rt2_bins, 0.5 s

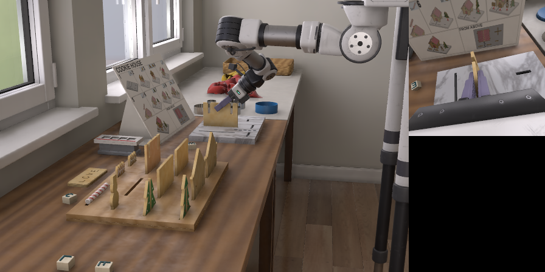R 703 -374 92, 76 -1 -65, 0 -100 1, 7. Base. Camera 327 1552 511, 21 -94 -26, -98 -22 0

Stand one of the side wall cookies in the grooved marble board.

0 127 128 123 128 128 128 232 128 128 128
